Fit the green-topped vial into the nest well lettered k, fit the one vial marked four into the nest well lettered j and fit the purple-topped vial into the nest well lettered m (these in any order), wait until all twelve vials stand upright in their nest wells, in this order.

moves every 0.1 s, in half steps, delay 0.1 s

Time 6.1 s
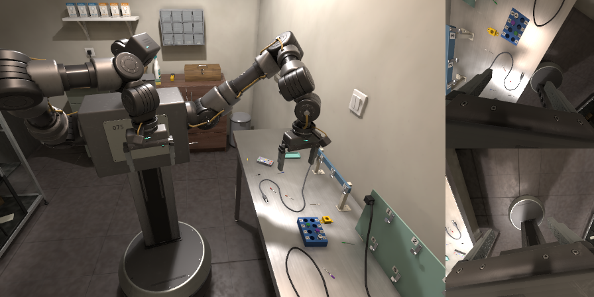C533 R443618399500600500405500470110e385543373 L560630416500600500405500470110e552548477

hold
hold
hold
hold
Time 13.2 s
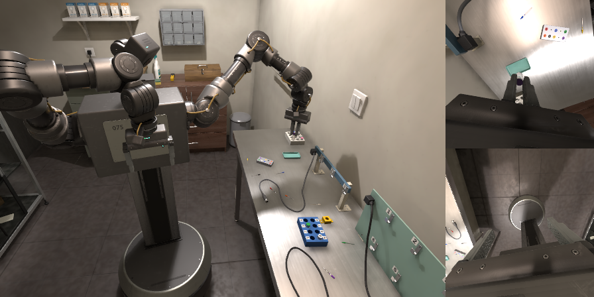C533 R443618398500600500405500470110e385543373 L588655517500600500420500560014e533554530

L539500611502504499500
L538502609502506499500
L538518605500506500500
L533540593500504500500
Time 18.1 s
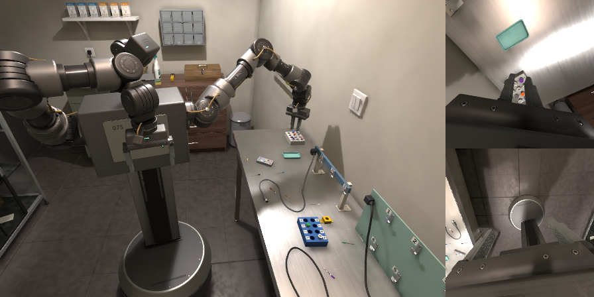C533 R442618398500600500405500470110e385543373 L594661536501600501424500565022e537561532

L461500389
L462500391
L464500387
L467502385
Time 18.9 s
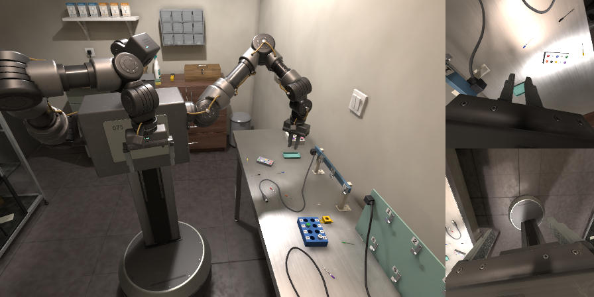C533 R443618398500600500405500470110e385543373 L580661488500600501424500564022e543557523

L482500385
L485500383
L491500384
L494500385498500501500
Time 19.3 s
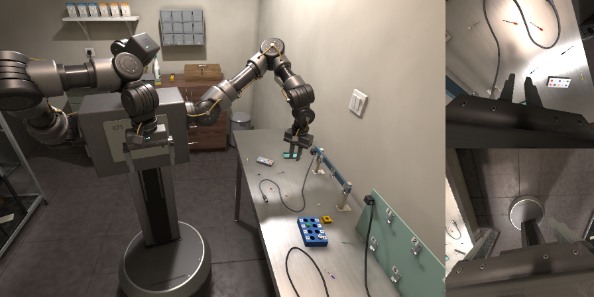C533 R443618398500600500405500470110e385543373 L576661464500600501424500564022e553561510

L495500383
L497500382
L498500384
L498498384
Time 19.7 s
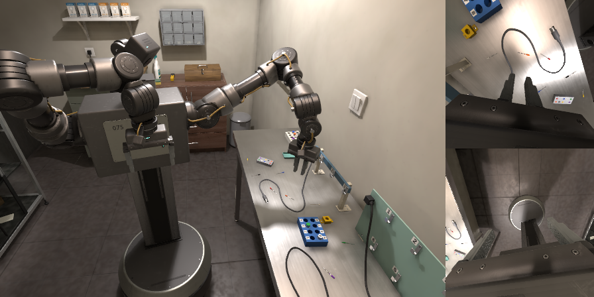C533 R443618398500600500405500470110e385543373 L576661440500600501423499564022e562566492

L499498381
L499498381
L497500382497500499500
L497514387
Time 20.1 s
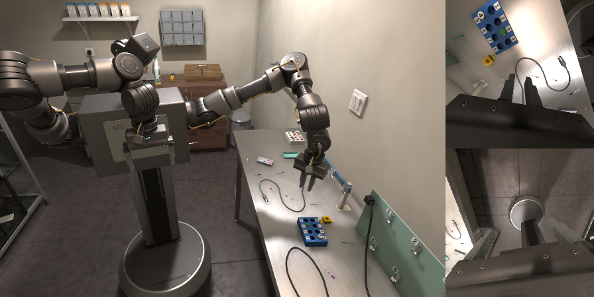C533 R443618398500600500405500470110e385543373 L576661416500600501423499564022e563564467

L500532397
L500556428
L501570461
L501562487
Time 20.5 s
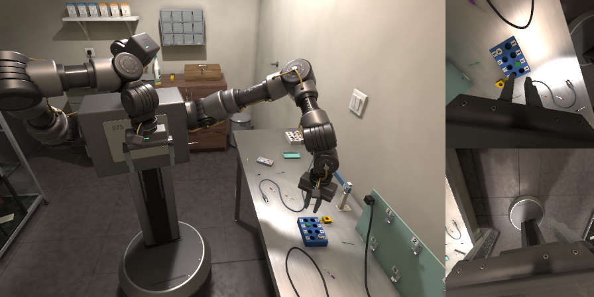C533 R442618398500600500405500470110e385543373 L575670398499600501423499564022e562569450

L501544497
L500520500
L500506500
hold
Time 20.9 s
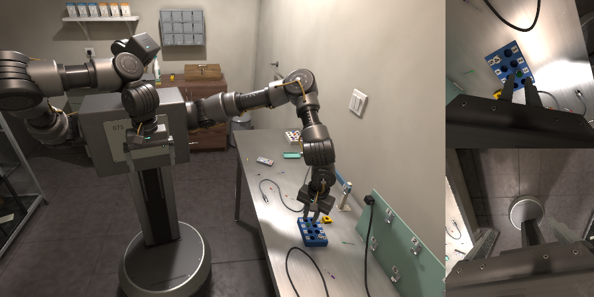C533 R443618399500600500405500470110e385543373 L575678397500600500423500564022e563572448

hold
hold
L501508502
L501518502
L501524502
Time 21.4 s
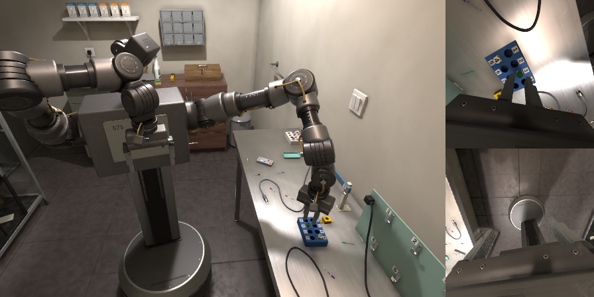C533 R443618398500600500405500470110e385543373 L575678397500600500423500564022e563573448

L500524500
L500518500
L500512500
hold
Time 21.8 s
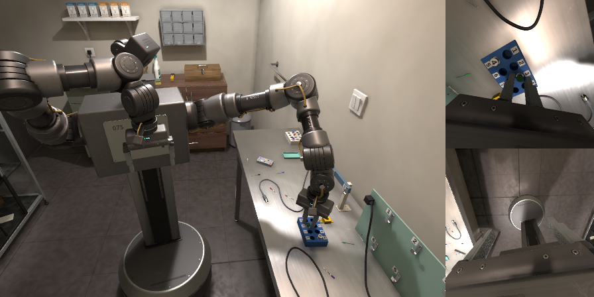C533 R443618398500600500405500470110e385543373 L576683397500600500423500564022e564575447

hold
L500500500500500500479
hold
hold
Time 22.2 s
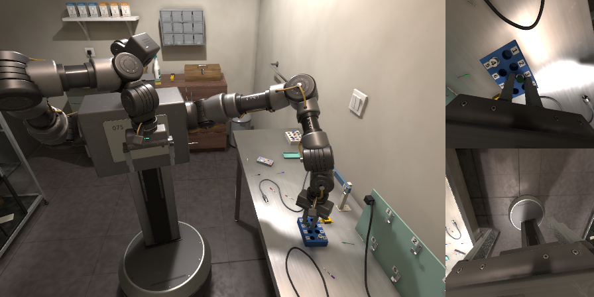C533 R443618398500600500405500470110e385543373 L576684398500600500423500564014e564576446

hold
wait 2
L500478500
L500454500500498500500
L498424501500496500500
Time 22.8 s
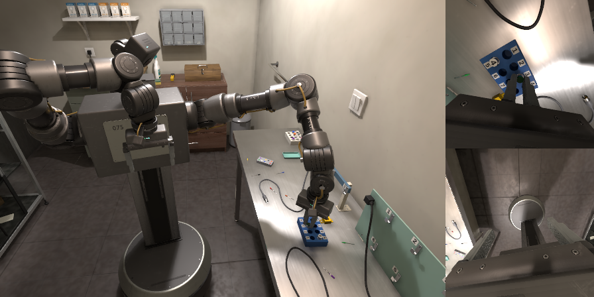C533 R443618398500600500405500470110e385543373 L576681397500600499423500564014e563573448

L497410507500492500500
L498400523500486500500
L499406546503478501500
L501430578503474501500
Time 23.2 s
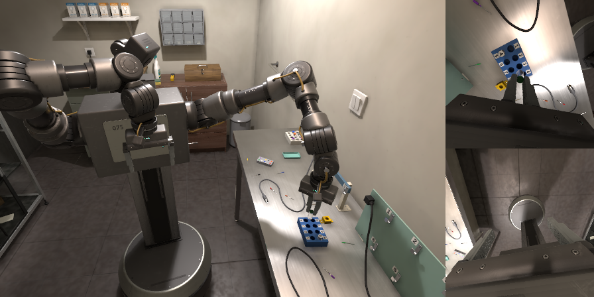C533 R443618398500600500405500470110e385543373 L576665399500600499420501560014e561566454

L502458602501472502500
L502484612500472500500
L501496614503472501500
L501502614503474501500e498516609
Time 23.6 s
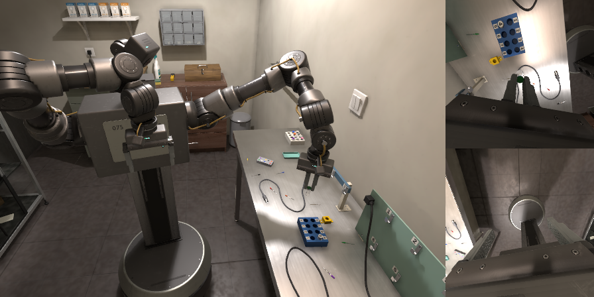C533 R443618398500600500405500470110e385543373 L576655418500600499410501543014e563563475

L501502614503474501500e483500605
L498502616503474501500e474498603
L499502618503472501500e469498602
L500502617502472499500e460492596
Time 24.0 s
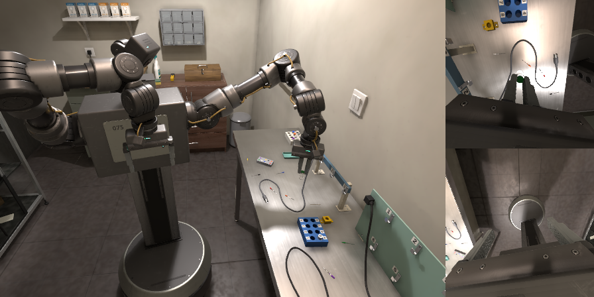C533 R443618398500600500405500470110e385543373 L576655444500600499403500523014e559566503

L504500619502472499500e450482591
L505500617501472502500
L506498615501474502500
L511498615502474499500
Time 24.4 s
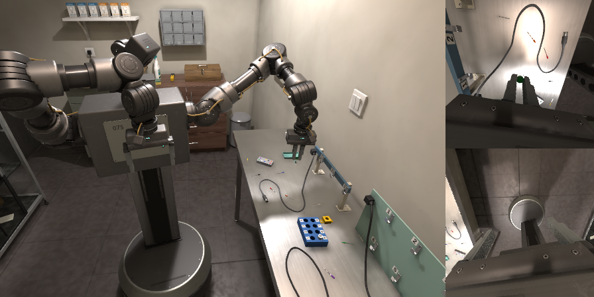C533 R443618398500600500405500470110e385543373 L577655468499600499400499503014e548563521

L513500614502474499500e449498565
L516500612500472500500e453504560
L519500612500472500500
L520500614503474501500
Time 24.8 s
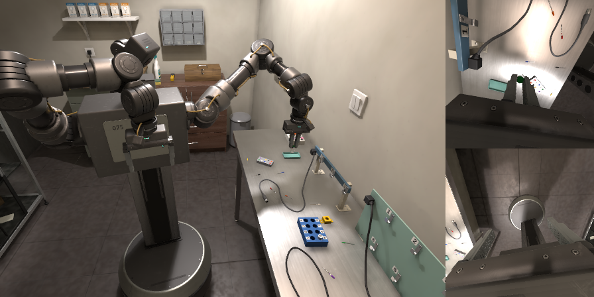C533 R443618398500600500405500470110e385543373 L579655488500600499401500487014e540562531

L521498613503474501500
L525498611502472499500
L528498611502472499500
L529500610502474499500
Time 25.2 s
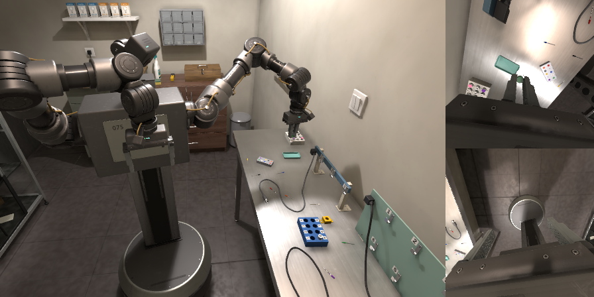C533 R443618398500600500405500470110e385543373 L584655512500600499405499468014e532562538

L531500609500474500500
L531500609502474499500
L531500609502474499500
L532500611502472499500
